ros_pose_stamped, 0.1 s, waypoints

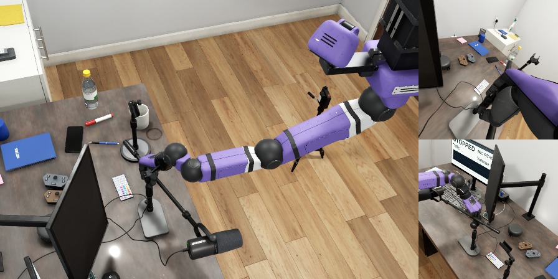R 722 -61 1044, 12 17 -98, 47 -88 -10, 13, tips 15 25 122, 15 70 123, 7 35 84, -9 31 75, -17 31 65. Base. Camera 777 885 2415, -17 -62 -77, -98 18 7
pose: {position: {x: 0.7223, y: -0.0609, z: 1.0438}, orientation: {x: -0.965, y: -0.239, z: -0.078, w: 0.071}}
gripper: {position: 0.0125}
thumb: {thumb_x: 0.0151, thumb_y: 0.0248, thumb_z: 0.1218}
index: {index_x: 0.0153, index_y: 0.0699, index_z: 0.1227}
middle: {middle_x: 0.0066, middle_y: 0.0347, middle_z: 0.0840}
ring: {ring_x: -0.0087, ring_y: 0.0311, ring_z: 0.0750}
little: {little_x: -0.0174, little_y: 0.0312, little_z: 0.0654}
base: {forward: 0.0000, left: 0.0000, turn_left: 0.000}

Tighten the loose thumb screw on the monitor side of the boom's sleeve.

pose: {position: {x: 0.7230, y: -0.0624, z: 1.0461}, orientation: {x: -0.963, y: -0.233, z: -0.065, w: 0.120}}
gripper: {position: 0.0137}
thumb: {thumb_x: 0.0146, thumb_y: 0.0253, thumb_z: 0.1220}
index: {index_x: 0.0153, index_y: 0.0707, index_z: 0.1226}
middle: {middle_x: 0.0064, middle_y: 0.0356, middle_z: 0.0859}
ring: {ring_x: -0.0088, ring_y: 0.0317, ring_z: 0.0762}
little: {little_x: -0.0174, little_y: 0.0320, little_z: 0.0669}
base: {forward: 0.0002, left: 0.0004, turn_left: 0.000}
